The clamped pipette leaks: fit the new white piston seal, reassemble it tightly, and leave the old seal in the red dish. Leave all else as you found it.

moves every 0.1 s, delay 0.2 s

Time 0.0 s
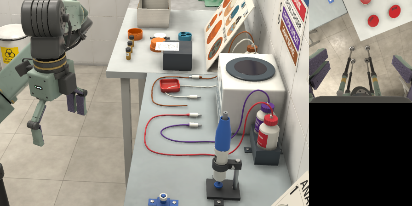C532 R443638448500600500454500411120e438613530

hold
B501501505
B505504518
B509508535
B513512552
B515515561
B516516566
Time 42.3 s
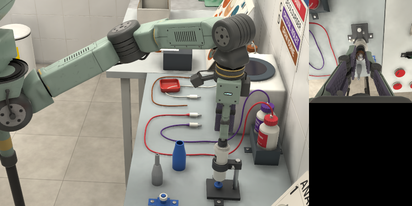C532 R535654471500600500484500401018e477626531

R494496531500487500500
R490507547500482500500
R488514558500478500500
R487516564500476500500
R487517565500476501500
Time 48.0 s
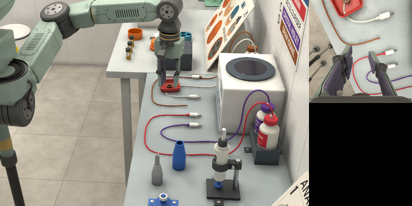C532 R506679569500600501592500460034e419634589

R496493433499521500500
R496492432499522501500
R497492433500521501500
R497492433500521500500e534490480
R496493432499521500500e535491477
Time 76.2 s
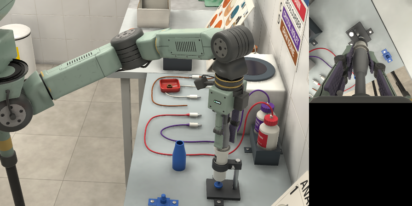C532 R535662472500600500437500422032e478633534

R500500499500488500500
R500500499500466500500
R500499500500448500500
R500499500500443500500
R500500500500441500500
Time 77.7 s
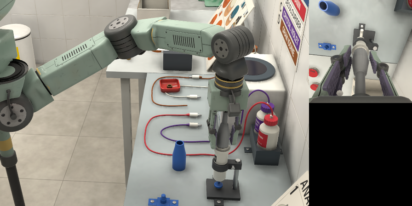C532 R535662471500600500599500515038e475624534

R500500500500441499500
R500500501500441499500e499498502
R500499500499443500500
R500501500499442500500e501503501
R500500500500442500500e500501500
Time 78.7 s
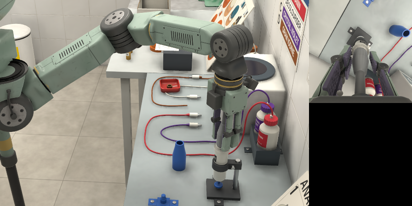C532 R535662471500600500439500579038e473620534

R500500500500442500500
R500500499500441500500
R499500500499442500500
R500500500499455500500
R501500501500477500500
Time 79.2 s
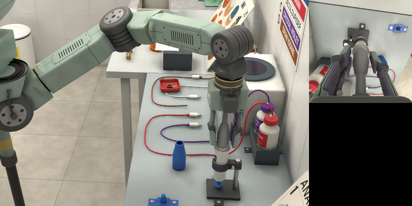C532 R535662471500600500401500486038e472618533

R500500500
R500500500500499500500
R500500500500500500476
R500500500
hold
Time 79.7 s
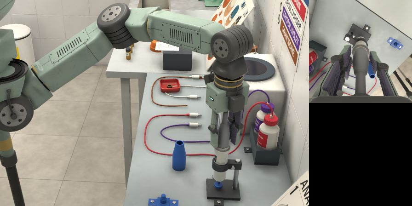C532 R535662471500600500410500456038e471616533

hold
hold
hold
hold
hold
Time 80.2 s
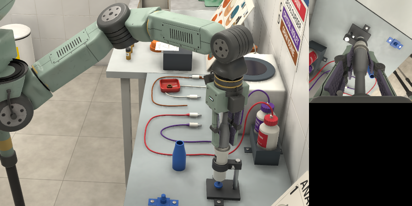C532 R535662471500600500410500457028e471616533

R500500500500512500500
R500500500500534500500
R500500500500552500500
R501500500500558500500
R501500500500559500500
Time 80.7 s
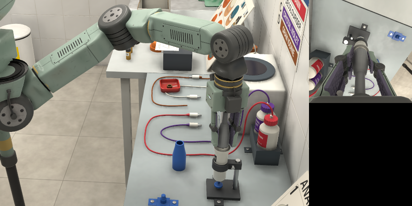C532 R535662471500600500401500486028e471617533

R501500500500559500500
R501500500500558500500
R501500500500558500500
R501500500500558500500
R501500500500559500500
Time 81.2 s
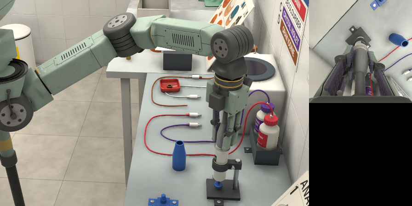C532 R535662471500600500438500579028e474623534

R501500500500558499500
R501500500500557499500
R501500500500558500500
R500500500500559500500e505512499
R500500500500559499500
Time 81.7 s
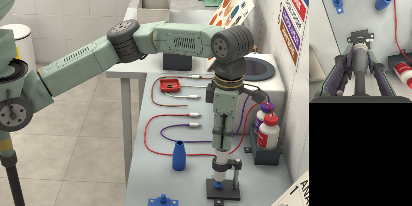C532 R535662472500600500536500593028e476627534

R500501500500559500500e500501500
R500501500500558500500
R500501500500559499500
R500501500500558500500
R500501500500559500500e498495501
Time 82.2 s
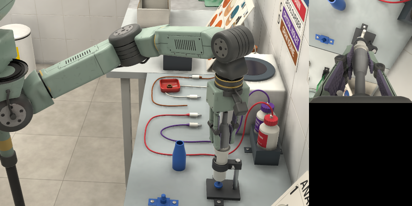C532 R535662471500600500599500516028e477630534

R500501500500559500500
R500501500500559500500
R500501500500559500500
R500501500500558500500e499500501
R500501500500558500500e496493502
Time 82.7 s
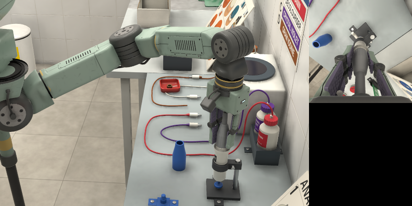C532 R535662471500600500563500422028e478631534

R500501500500558500500
R500501501500559500500
R500501500500559500500
R500501501500545500500
R500501500500523500500
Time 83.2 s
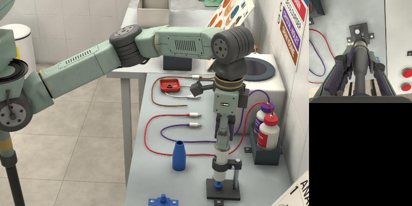C532 R535662471500600500464500407028e478631534

R500501501500507500500
hold
hold
R500501501500499500510
hold
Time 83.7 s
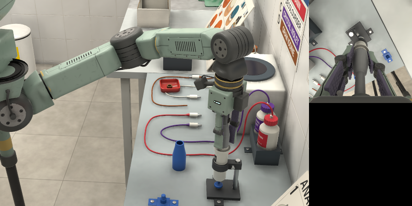C532 R535662471500600500437500423028e478632534

hold
hold
R500500499500490500500
R500500499500471500500
R500499500500457500500
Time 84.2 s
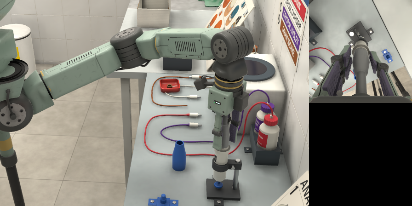C532 R535663472500600500438500421038e478632534

R500499500500452500500
R500499500499452500500
R500500500500452500500
R500500500500451500500
R500499499500450500500
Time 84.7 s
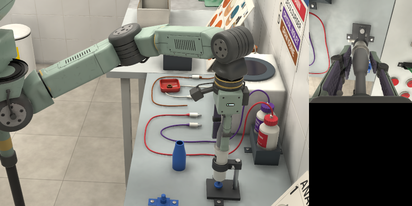C532 R535662472500600500510500401038e477630534

R500500500500451500500
R500500500500451500500
R500500500500461500500
R500500500500481500500
hold
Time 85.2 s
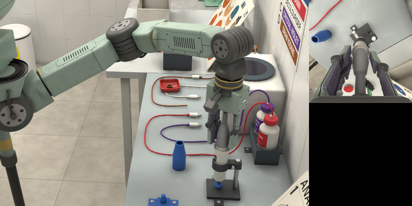C532 R535662471500600500583500444038e476626534

hold
R500500500500500500476
hold
hold
hold
hold
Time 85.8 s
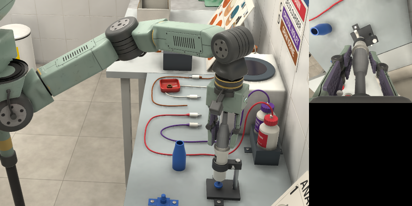C532 R535662471500600500588500452034e475625534

hold
hold
hold
R500500500500511500500
R500500500500529500500
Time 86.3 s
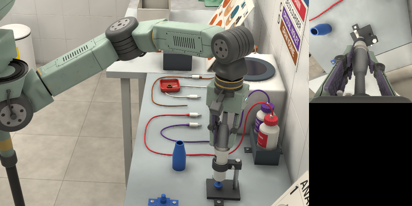C532 R535662471500600500588500452028e475625534

R500500500500543500500
R500500500500547500500
R500500500500549500500
R500500501500549500500
R500500501500549500500
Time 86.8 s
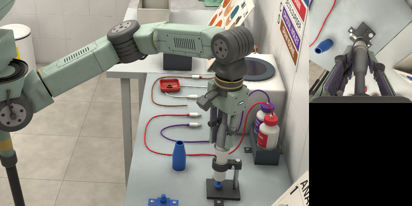C532 R535662471500600500552500414028e476628534

R500500501500549500500
R500500500500549500500
R500501501500550500500
R500501501500539500500
R501501501500521500500
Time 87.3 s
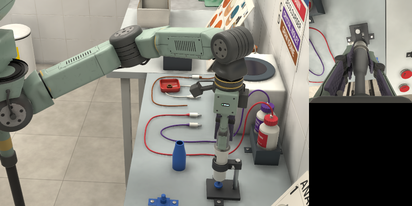C532 R535662471500600500460500408028e478632534

hold
hold
hold
R500500500500500500518
hold
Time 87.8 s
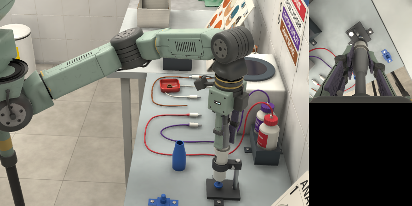C532 R535662471500600500437500422028e478633534

hold
R500500500
hold
hold
R500493500500499500500
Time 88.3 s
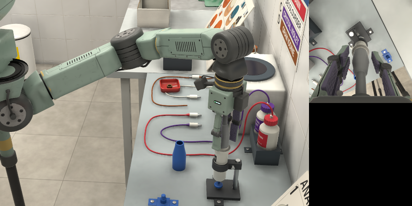C532 R535662471500600500437500422046e478633534

R500479500500497500500
R500462500500494500500
R500448500500491499500
R499448500500490500510
R497459501500491500500e490470485
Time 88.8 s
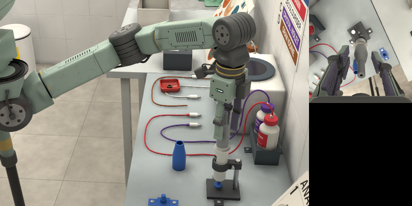C532 R535652472500600500442500419046e478628531

R494481506500493500500e489480501
R488502513500494500500
R480523521500492500500
R474537526500490500500
R470543529500488500500
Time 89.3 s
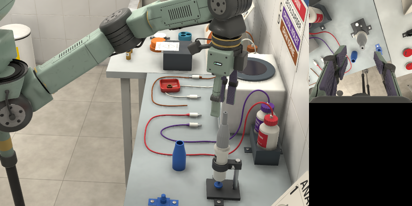C532 R530642476500600500456500410056e472619534

R469546530500487501500
R469548530500487501500
R470550529500487501500
R476545523500489501500
R486537514500493501500
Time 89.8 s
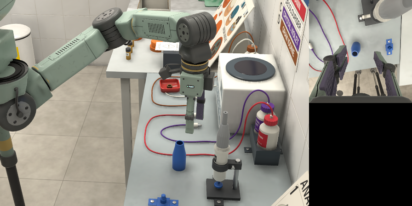C532 R516663490501600500475501403056e464627556

R493526506500496501500
R498511502
hold
hold
hold
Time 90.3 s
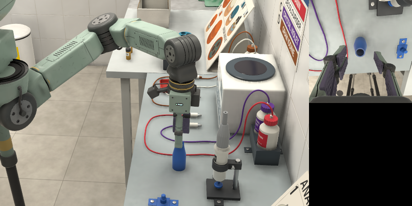C532 R511677495500600500484500401056e459635566

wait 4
R500512500e499502502
R500525500
R500539500
R500545500
R500541500
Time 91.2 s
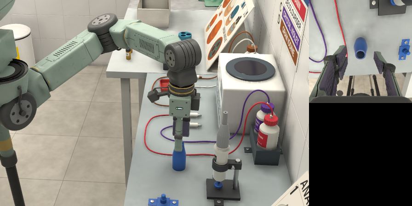C532 R511682495500600500484500401056e459636567

R500529500
R499515500
hold
R500500500
hold
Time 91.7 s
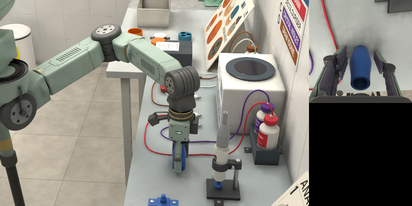C532 R511699495500600500484500401056e459644569

R500500500500500500466
R500500500
hold
hold
hold
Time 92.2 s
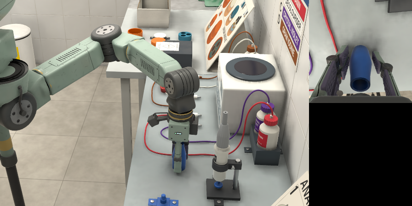C532 R511699495500600500484500401045e459644569

hold
hold
hold
R500497500
R500485500
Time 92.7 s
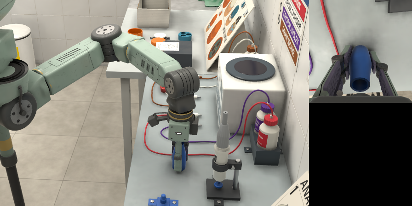C532 R511699495500600500484500401036e459644569

R500469500
R501453499
R501442499
R502437497
R503436496
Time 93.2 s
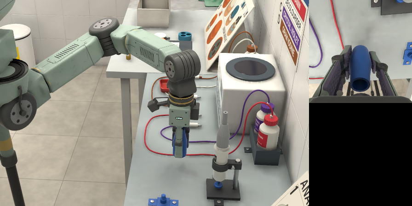C532 R511681495500600500484500401035e459636567

R506437494500500500500
R509437492
R513439487
R519443482
R528455473
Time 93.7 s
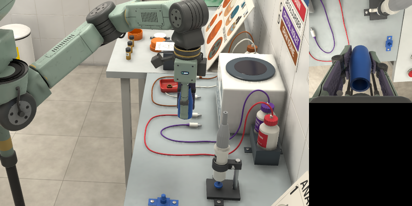C532 R514651492500600500484500401035e460624559

R536469465
R538485463
R536494466
R526504475
R515511486
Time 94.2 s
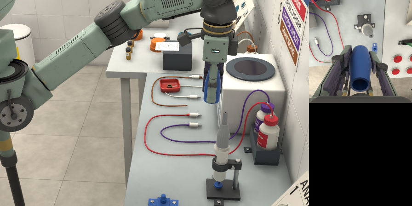C532 R531633475499600500484500401035e471614528

R507510495
hold
R501501500
hold
R501503500
R500514499
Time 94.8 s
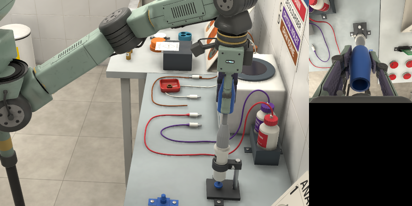C532 R535636471500600500484500401035e473615524

R500527499
R500538500e503514518
R500541501e503515519
R500541500
R500537500
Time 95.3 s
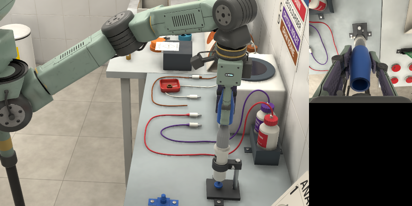C532 R535648471500600500484500401035e474621530

R500528500
R500517500
R500511500
R500510500
R500512500
